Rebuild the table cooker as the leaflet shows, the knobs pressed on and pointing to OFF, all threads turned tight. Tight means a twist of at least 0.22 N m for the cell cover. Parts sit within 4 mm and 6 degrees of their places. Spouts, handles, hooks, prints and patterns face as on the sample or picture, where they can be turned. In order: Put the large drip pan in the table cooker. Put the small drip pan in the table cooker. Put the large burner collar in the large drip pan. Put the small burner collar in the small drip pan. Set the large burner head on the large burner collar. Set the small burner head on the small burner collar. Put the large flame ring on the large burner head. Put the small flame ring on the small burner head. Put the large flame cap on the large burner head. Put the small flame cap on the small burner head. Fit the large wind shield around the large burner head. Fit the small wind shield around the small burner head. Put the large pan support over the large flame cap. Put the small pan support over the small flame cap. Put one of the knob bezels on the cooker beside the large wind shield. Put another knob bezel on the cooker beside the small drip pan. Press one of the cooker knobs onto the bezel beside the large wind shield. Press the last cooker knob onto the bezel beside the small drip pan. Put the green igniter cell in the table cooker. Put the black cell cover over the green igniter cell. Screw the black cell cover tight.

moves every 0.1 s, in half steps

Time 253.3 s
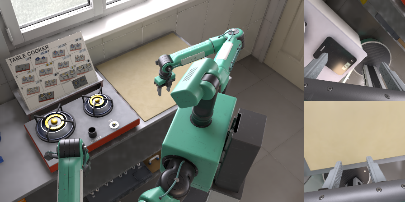C548 R532836563501600500581500558051e620759585 L446782395501600500536500593110e460751307

R582512565500518500500e591496444
R582512565502520500500
R582512565502520500500
R582512565500518500500
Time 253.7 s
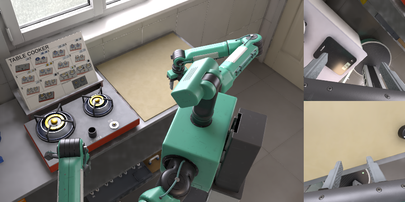C548 R550839578501600500589499546051e639757572 L446782395501600500536500593110e460751307

R582512565500518500500e557492447
R582512565502518500500e549496450
R580514561502516500500e538496458
R571518554500516500500e526496470
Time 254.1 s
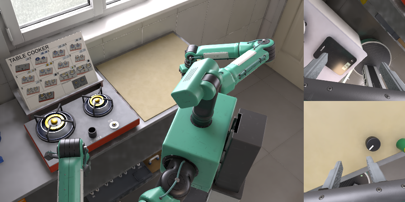C548 R568842593501600501594499534051e649755561 L446781395500600500536500593110e460751307

R555520543500514500500e512498484
R535516529502510500500e505498493
R518508516502506500500e502498498
Re500500500
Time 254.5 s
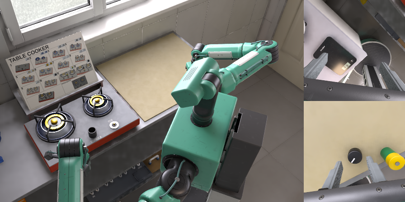C548 R576846600501600501596499526051e652755559 L446781395500600500536500593110e460751307

hold
R502498498
hold
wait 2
R499500496
